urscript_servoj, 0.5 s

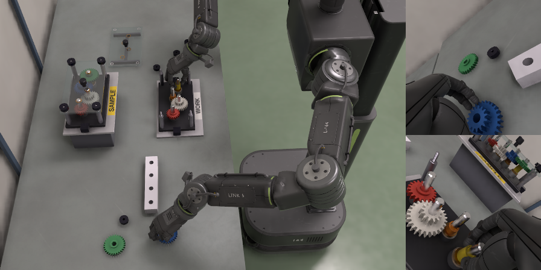R joints 96 33 -113 120 44 -66 93, 480 -49 62, 0 1 -100, 98 18 0, 10, tips 11 28 104, 20 52 105, 5 51 105, -9 36 47, -18 35 43. L joints 100 76 -124 97 54 -41 62, 523 464 22, 0 0 -100, -94 -34 0, 45, tips 12 -10 104, 20 -68 105, 5 -68 106, -8 -34 56, -18 -33 50. Torso joints 712. Base. Camera 457 1000 1173, -3 -60 -80, -100 5 0
servoj([1.6801, 0.5683, -1.9779, 2.0972, 0.7724, -1.1539, 1.6184]) # right
rq_move(222) # right
set_thumb([0.011, 0.028, 0.104]) # right
set_index([0.020, 0.052, 0.105]) # right
set_middle([0.005, 0.051, 0.105]) # right
set_ring([-0.009, 0.036, 0.047]) # right
set_little([-0.018, 0.035, 0.043]) # right
servoj([1.7471, 1.3347, -2.1706, 1.6876, 0.9359, -0.7167, 1.0829]) # left
rq_move(111) # left
set_thumb([0.012, -0.010, 0.104]) # left
set_index([0.020, -0.068, 0.105]) # left
set_middle([0.005, -0.068, 0.106]) # left
set_ring([-0.008, -0.034, 0.056]) # left
set_little([-0.018, -0.033, 0.050]) # left
set_torso([0.712])
set_base([0.000, 0.000, 0.0000])

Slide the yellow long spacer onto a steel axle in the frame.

servoj([1.6827, 0.5702, -1.9761, 2.1000, 0.7748, -1.1557, 1.6176]) # right
rq_move(219) # right
set_index([0.020, 0.053, 0.105]) # right
set_middle([0.005, 0.053, 0.105]) # right
set_ring([-0.009, 0.035, 0.047]) # right
servoj([1.7486, 1.3355, -2.1725, 1.6750, 0.9632, -0.6939, 1.0328]) # left
rq_move(146) # left
set_thumb([0.013, -0.015, 0.104]) # left
set_index([0.020, -0.063, 0.105]) # left
set_middle([0.005, -0.062, 0.106]) # left
set_little([-0.017, -0.032, 0.050]) # left
set_base([0.000, 0.000, -0.0001])
